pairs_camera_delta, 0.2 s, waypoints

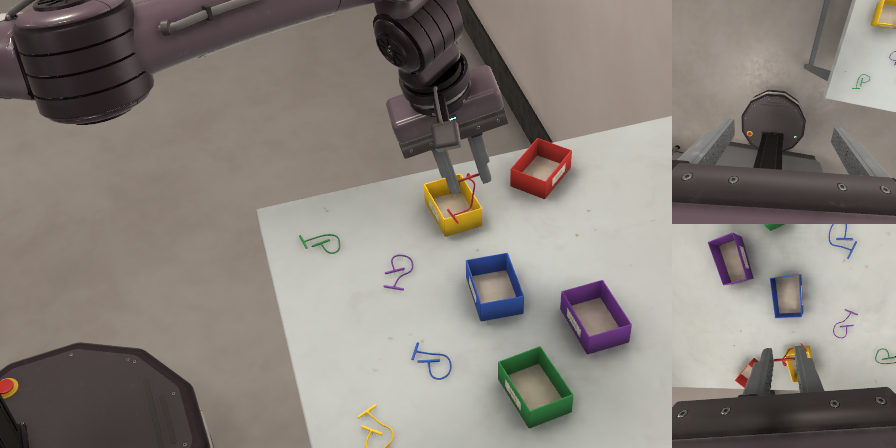R 142 -53 1096, 32 63 71, -94 32 14, 24. L -150 -323 1206, 10 71 70, 32 64 -70, 110. Camera 887, -10 -71 -69

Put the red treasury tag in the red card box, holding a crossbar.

R: position x=+38 y=-28 z=+28 rotation rx=+0.3 ry=+2.1 rz=-5.1 grip=-5 | L: position x=-1 y=+0 z=-1 rotation rx=+0.0 ry=+0.1 rz=-0.1
